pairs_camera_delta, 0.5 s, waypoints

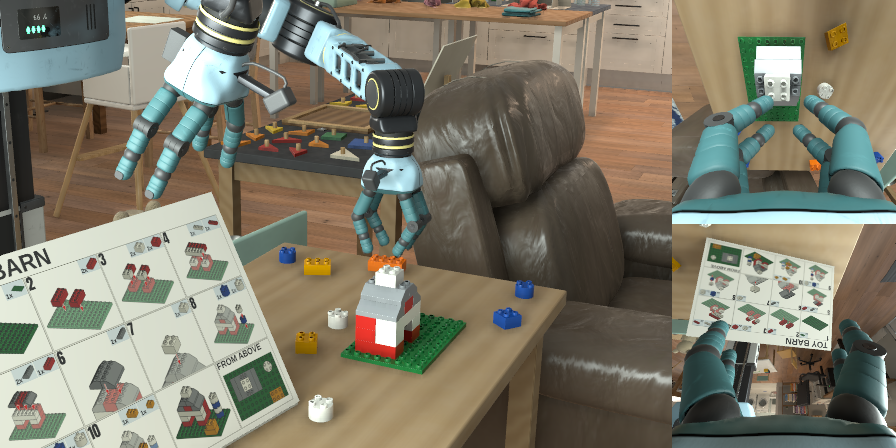R -157 -63 1006, -36 82 44, -43 27 -86, 112, tips 19 -66 131, 19 66 131, -19 66 131, -19 -66 131. L 81 26 1466, -1 95 30, -90 -14 42, 31, tips 18 29 134, 19 -19 131, -19 -19 132, -19 19 132. Base. Camera 626, 1 -95 -30

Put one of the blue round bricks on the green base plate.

R: position x=-1 y=-1 z=+1 middle middle_x=+0 middle_y=+0 middle_z=+0 ring ring_x=+0 ring_y=+0 ring_z=+0 | L: position x=-75 y=-34 z=+178 rotation rx=+0.1 ry=+6.0 rz=+2.1 grip=+19 thumb thumb_x=+0 thumb_y=+5 thumb_z=-3 index index_x=+0 index_y=-14 index_z=+0 middle middle_x=+0 middle_y=-14 middle_z=+0 ring ring_x=+0 ring_y=+14 ring_z=+0 | base forward=+0 left=+0 turn_left=+0.0
